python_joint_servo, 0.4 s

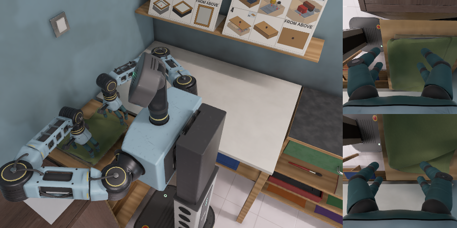R joints 81 43 -81 120 85 -96 76, 389 -112 125, 0 0 -100, 100 1 0, 83, tips 18 -51 132, 19 49 132, -19 49 132, -19 -49 132. L joints 105 39 -106 119 -83 79 78, 389 100 125, 1 0 -100, 100 1 1, 82, tips 18 51 132, 19 -48 132, -19 -48 132, -19 48 132. Torso joints 659. Base. Camera -263 458 1072, 33 -57 -75, -87 -49 -2
right.servo_j([1.416, 0.743, -1.414, 2.099, 1.491, -1.668, 1.332])
right.gripper.move(0.083)
right.move_thumb(0.018, -0.051, 0.132)
right.move_index(0.019, 0.049, 0.132)
right.move_middle(-0.019, 0.049, 0.132)
right.move_ring(-0.019, -0.049, 0.132)
left.servo_j([1.839, 0.677, -1.850, 2.078, -1.448, 1.374, 1.367])
left.gripper.move(0.082)
left.move_thumb(0.018, 0.051, 0.132)
left.move_index(0.019, -0.048, 0.132)
left.move_middle(-0.019, -0.048, 0.132)
left.move_ring(-0.019, 0.048, 0.132)
torso.move(0.659)
base.move(0.000, 0.000, 0.000)

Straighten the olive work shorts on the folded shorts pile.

right.servo_j([1.420, 0.741, -1.410, 2.098, 1.500, -1.675, 1.334])
right.gripper.move(0.099)
right.move_thumb(0.018, -0.058, 0.131)
right.move_index(0.019, 0.058, 0.131)
right.move_middle(-0.019, 0.058, 0.131)
right.move_ring(-0.019, -0.058, 0.131)
left.servo_j([1.842, 0.677, -1.846, 2.076, -1.441, 1.381, 1.364])
left.gripper.move(0.100)
left.move_thumb(0.019, 0.058, 0.131)
left.move_index(0.019, -0.057, 0.131)
left.move_middle(-0.019, -0.057, 0.131)
left.move_ring(-0.019, 0.057, 0.131)
base.move(0.000, 0.000, 0.001)
